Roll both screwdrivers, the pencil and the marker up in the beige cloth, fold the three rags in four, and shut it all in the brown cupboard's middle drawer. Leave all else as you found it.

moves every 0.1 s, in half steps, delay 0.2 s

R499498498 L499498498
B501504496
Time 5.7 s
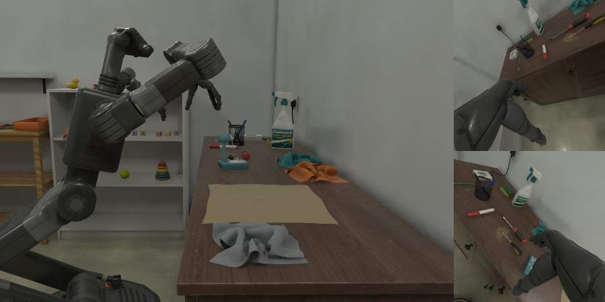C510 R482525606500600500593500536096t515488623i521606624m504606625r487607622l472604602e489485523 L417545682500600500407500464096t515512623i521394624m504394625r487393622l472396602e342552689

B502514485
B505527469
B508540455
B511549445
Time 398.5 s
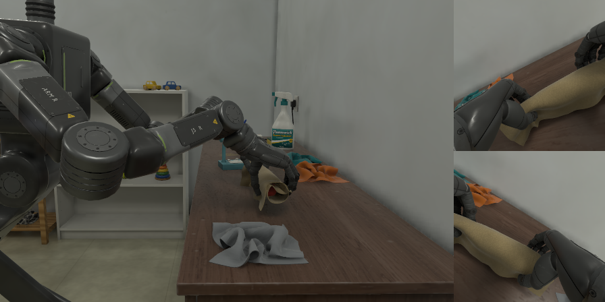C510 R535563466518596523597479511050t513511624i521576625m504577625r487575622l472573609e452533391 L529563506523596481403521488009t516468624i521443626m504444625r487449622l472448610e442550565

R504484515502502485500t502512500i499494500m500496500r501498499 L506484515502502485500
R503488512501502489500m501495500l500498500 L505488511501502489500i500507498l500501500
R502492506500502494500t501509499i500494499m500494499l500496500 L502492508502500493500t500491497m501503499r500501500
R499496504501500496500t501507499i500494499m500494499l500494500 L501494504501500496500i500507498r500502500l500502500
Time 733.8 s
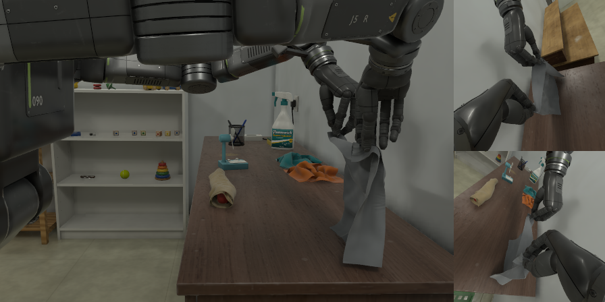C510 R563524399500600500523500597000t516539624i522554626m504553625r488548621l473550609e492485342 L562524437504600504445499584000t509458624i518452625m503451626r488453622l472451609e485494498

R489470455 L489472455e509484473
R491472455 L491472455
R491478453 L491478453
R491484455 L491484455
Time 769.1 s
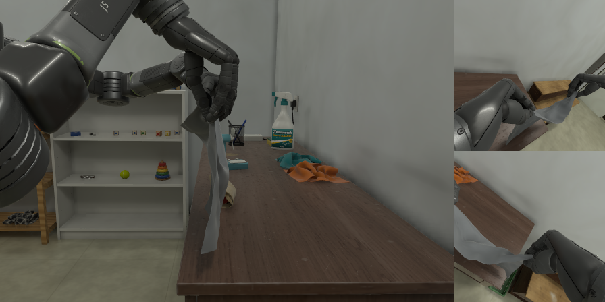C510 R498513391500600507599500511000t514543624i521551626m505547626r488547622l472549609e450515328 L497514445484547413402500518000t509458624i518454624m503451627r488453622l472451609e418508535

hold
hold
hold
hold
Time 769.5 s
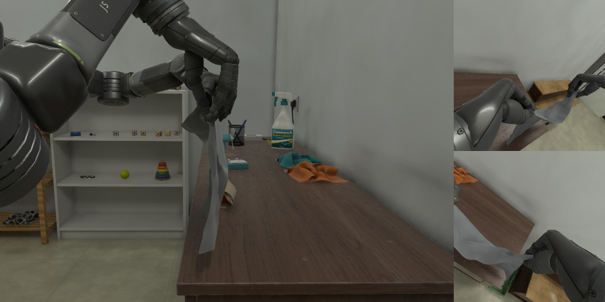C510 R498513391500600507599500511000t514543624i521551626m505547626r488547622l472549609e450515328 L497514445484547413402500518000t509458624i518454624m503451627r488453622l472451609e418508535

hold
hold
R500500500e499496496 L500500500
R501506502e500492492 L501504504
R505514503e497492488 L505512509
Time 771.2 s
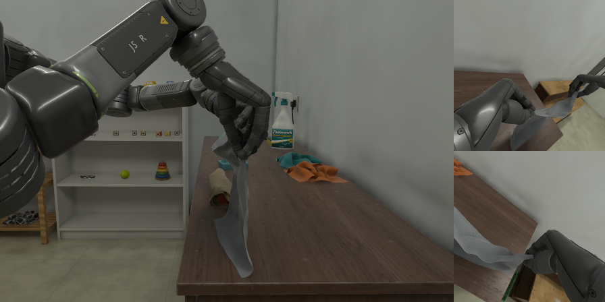C510 R512529393499600507600501510000t514543624i521551626m505547626r488547622l472549609e449518329 L511529451485547413402500518000t509458624i518454624m503451627r488453622l472451609e423516529

R531528499 L531526499
R531528499e499514517 L531526499
R531528499 L531528499
R531530499 L531528499
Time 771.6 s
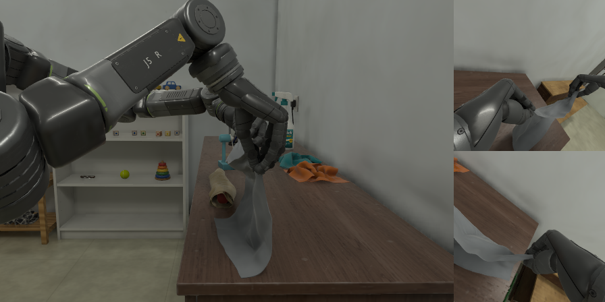C510 R519536393499600507600501510000t514543624i521551626m505547626r488547622l472549609e449520332 L518535451485547413402500518000t509458624i518454624m503451627r488453622l472451609e427519523

R531530499 L529530500
R529530500 L529528500
R529528498 L529528500
R529528500 L529528500
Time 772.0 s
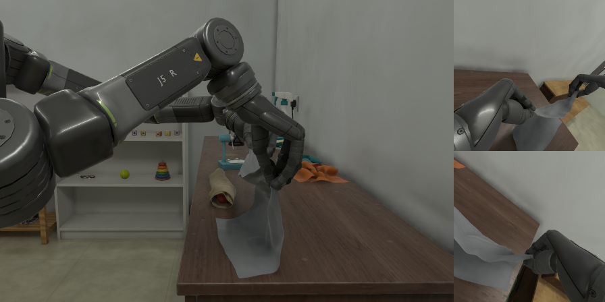C510 R526542393499600507600501510000t514543624i521551626m505547626r488547622l472549609e449521335 L524541451485547413402500518000t509458624i518454624m503451627r488453622l472451609e431522517

R529528500 L529528500
R527526499 L527524499
R522522498 L525520499
R515516500 L516514498
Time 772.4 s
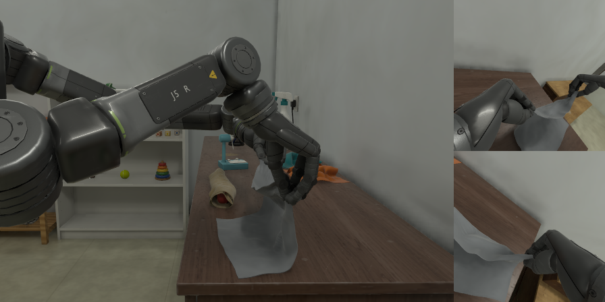C510 R532547394499600507600501510000t514543624i521551626m505547626r488547622l472549609e450522338 L530547451485547413402500518000t509458624i518454624m503451627r488453622l472451609e436523510

R508510500 L510508499
R504502499 L502502499
hold
L498498499
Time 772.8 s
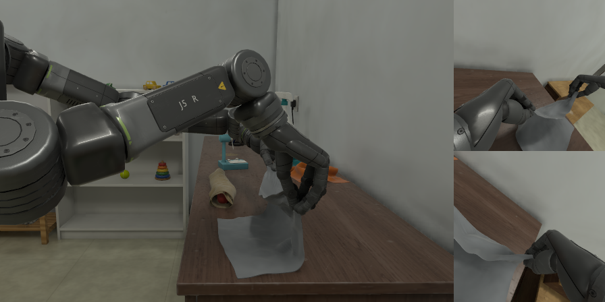C510 R534550394499600507600501510000t514543624i521551626m505547626r488547622l472549609e450522339 L532549451485547413402500518000t509458624i518454624m503451627r488453622l472451609e438523506

hold
R498498499
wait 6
R496498499499500498500 L495498497502502499500
R493500498501500496500 L493500498505504496500
R491506496500498492500 L488502495510510493500
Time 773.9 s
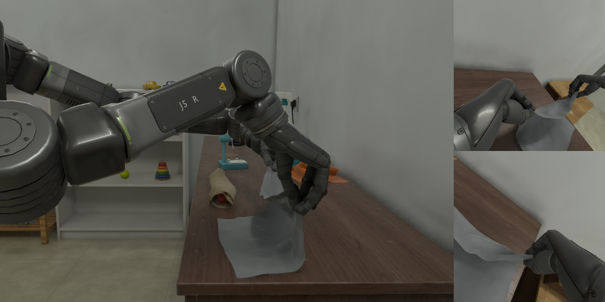C510 R534550394499600507600500510000t514543624i521551626m505547626r488547622l472549609e450522339 L532549451485547413402500517000t509458624i518454624m503451627r488453622l472451609e438523506

R490510493499498490500 L484504494513514488500
R486512494500500485500 L478506490518518484500
R484514494499500484500 L476508490520520484500e502490508
R482514495499500484500 L474508491522522483500e502488508
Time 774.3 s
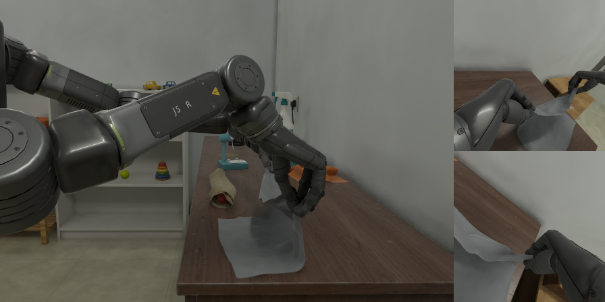C510 R532552393506600507599494510000t514543624i521551626m505547626r488547622l472549609e448526336 L530551451481555419404505526000t509458624i518454624m503451627r488453622l472451609e438523507

R482516495499498484500 L474508491522522483500e502490506
R482516495499498484500 L474510489522522481500e499494504
R481516493499498484500 L474510491522522481500
R481516493499500484500 L473512491522522483500
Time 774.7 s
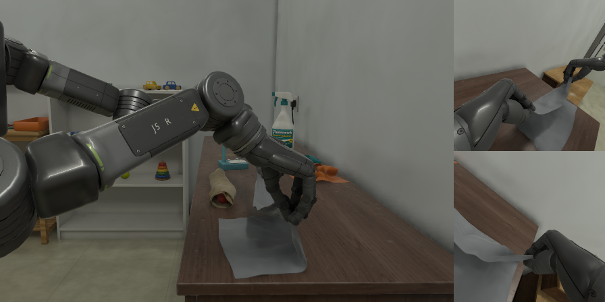C510 R530555392517598507598482511000t514543624i521551626m505547626r488547622l472549609e443531331 L525554449478569431409511541000t509458624i518454624m503450627r488453622l472451609e438521508

R482516495501500483500 L472512489522522483500
R482518495501500483500 L472514489520522482500
R482520495500498485500 L473516491519522478500
R482522495500498485500 L471520492519522478500
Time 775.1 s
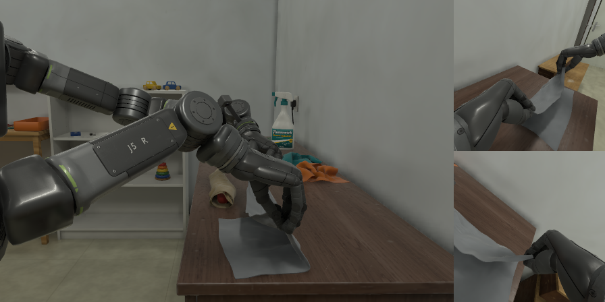C510 R527558391528596507595472511000t514543624i521551626m505547626r488547622l472549609e438536327 L520557448477581445418514555000t508458623i518454624m503450627r488453622l472451609e438520510

R482522495500498485500e475518484 L471520492517522479500
R482522495500500485500e473518485 L470522490517522479500
R480522497500500485500 L471522492516522477500
R480524495501500487500 L471522492517522479500
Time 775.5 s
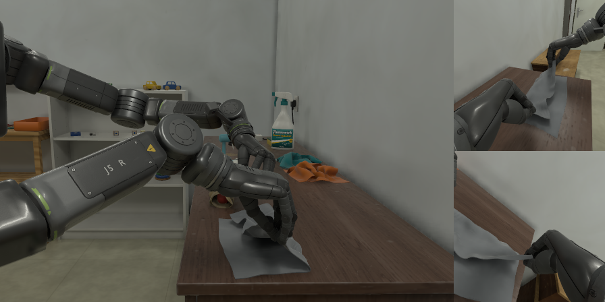C510 R524563390537593507592463512000t514543624i521551626m505547626r488547622l472549609e433540324 L515562447483589458430518569000t509456623i519458622m503449627r488453622l472451609e436521512

R480522495500498485500 L471522492517522479500t507499500i502494502m501502497r500496500l500497500
R482522495502498485500 L468522490517522479500
R482522497502498485500 L469522492517520479500t507496500i502495502m501504497l500497500
R482520497501500487500 L471520494515520479500t507492498i501498501m501506497
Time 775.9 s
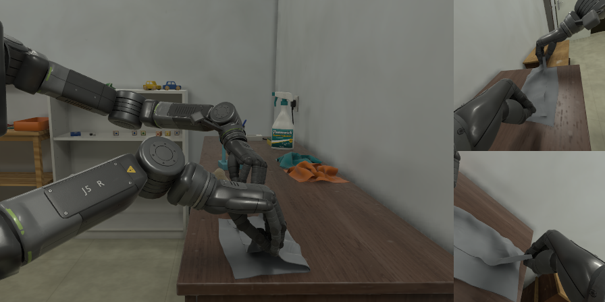C510 R521567390545589508588454513000t514543624i521551626m505547626r488547622l472549609e427545322 L510567446491595471443519580000t509456623i520458623m503447627r488450622l472449609e433523514

R484516496499500490500 L476518495513518482500t505498500i501494502m501504498
R489512497500500492500 L482512495509512487500t505503501i501493502m501503498
R493508498 L489508497506508492500t504503501i501494502
Li502494502
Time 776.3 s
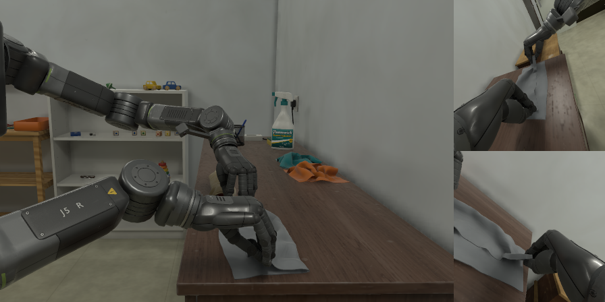C510 R519571389552585508584448513000t514543624i521550626m505547626r488547622l472549609e422549321 L506571445500598480455518588000t510456623i521457623m504446627r488449622l472447609e431524516

Lt504501500
R498498499 Lt504500500
L498496499
Lt503499500m500504498
hold
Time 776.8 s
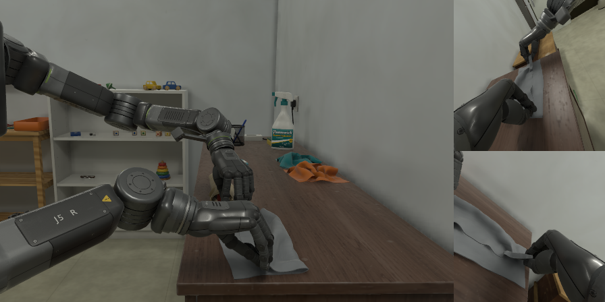C510 R518571389552585508584447513000t514543624i521550626m505547626r488547622l472549609e421549321 L505571445501598481457518589000t510456623i521457623m504446627r488449622l472447609e431524517

Li502494502
Lt503500500
hold
hold
R498498501
Li502493502
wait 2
L497498497499498498500t502502500i502492503m500502499r500499500l500498500
L496496495497494497500t502509501i503486503m500495499r500492500l500493500
L496494493495486495500t502516502i504480503m500487501r500489500l500489500
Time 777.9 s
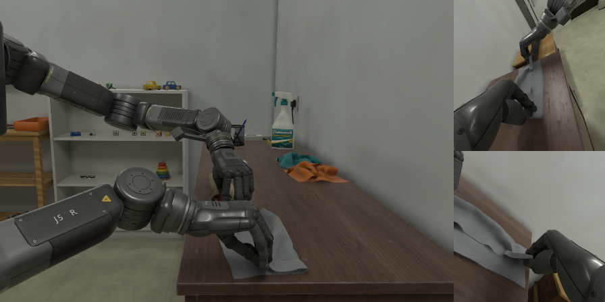C510 R518571389552585508584447513000t514543624i521550626m505547626r488547622l472549609e421549322 L505571445502598481456518588000t510457622i523453625m504446626r488448622l472446609e431524517

L497492490493480491500t501517501i501481501m500487499r500486500l500487500
L496490487491474490500t501511501m500490500
L495490483488472489500t501505500i499493499m500496499r500494500l501493500e477500523
L494488481488470487500t502501500i498498499
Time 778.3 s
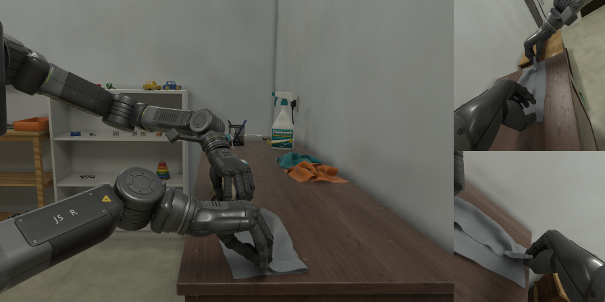C510 R518571389552585508584447513000t514543624i521550626m505547626r488547622l472549609e421549322 L505570443510597477446525580026t512474624i524433626m504433626r488434622l472433609e427525520

L494488481488470487500
L494490479488470487500i498500500
L494492479488470487500i499500500
L496494478489470484500
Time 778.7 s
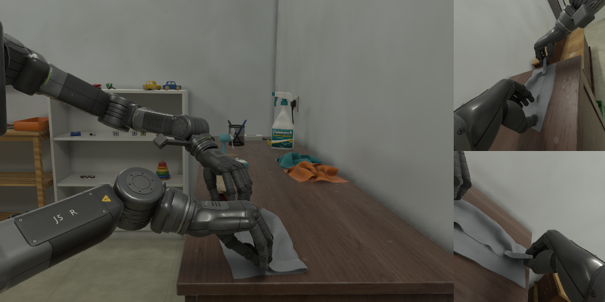C510 R518571389552585508584447513000t514543624i521550626m505547626r488547622l472549609e421549322 L505568439523593473434536566027t514474624i522432626m504432625r487432622l473430609e423526523

L500498477491468484500t501499501i499501500
L502504479493468483500
L504506476493468483500
L505508476493468483500
